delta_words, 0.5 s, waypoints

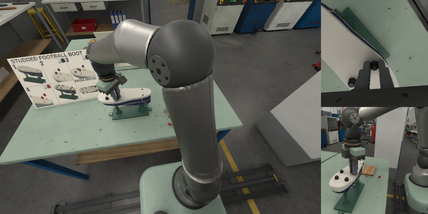R -217 451 409, 0 100 0, -45 0 -89, 15. Camera 632, 0 79 61, 100 0 0

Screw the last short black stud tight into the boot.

R right 1 down 1 cw 19 close 15
